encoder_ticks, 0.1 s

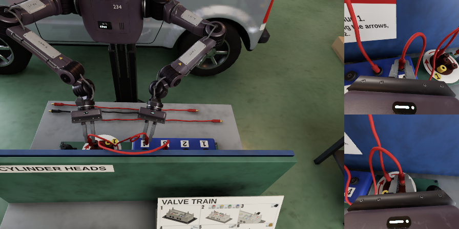R joints 101 26 -121 97 -31 -39 139, 660 -48 194, 80 14 -58, 18 -98 1, 15. L joints 84 57 -103 106 -20 -31 103, 645 179 187, 79 -21 -58, -26 -97 0, 15. Torso joints 779. Base. Camera 1160 192 1001, -62 9 -78, 4 100 8
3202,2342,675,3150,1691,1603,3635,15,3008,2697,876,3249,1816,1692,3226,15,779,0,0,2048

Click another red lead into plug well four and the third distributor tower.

3195,2325,670,3111,1710,1623,3625,0,3001,2666,880,3212,1822,1699,3223,0,779,0,0,2048
